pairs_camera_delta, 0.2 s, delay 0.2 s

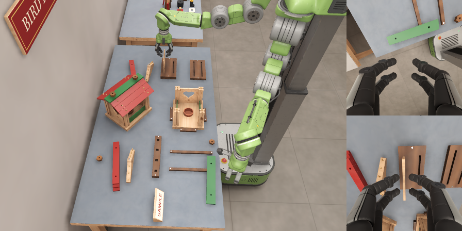R -56 -388 1740, -1 63 78, 100 3 0, 19, tips 18 -18 146, 18 18 146, -18 18 146, -18 -18 146. L 252 239 1163, -2 63 78, 40 -71 58, 33, tips 18 25 147, 18 -25 146, -18 -25 147, -18 25 147. Base. Camera 1254, 1 -62 -78

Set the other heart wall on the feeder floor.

R: position x=+0 y=+14 z=+16 rotation rx=+0.0 ry=-0.1 rz=+0.1 grip=-1 thumb thumb_x=+0 thumb_y=+1 thumb_z=+0 index index_x=+0 index_y=-1 index_z=+0 middle middle_x=+0 middle_y=+0 middle_z=+0 ring ring_x=+0 ring_y=+1 ring_z=+0 | L: position x=+0 y=+0 z=+0 rotation rx=+0.0 ry=+0.1 rz=+0.0 grip=-1 index index_x=+0 index_y=+0 index_z=+0 middle middle_x=+0 middle_y=+0 middle_z=+0 ring ring_x=+0 ring_y=+0 ring_z=+0 | base forward=+0 left=+0 turn_left=+0.0
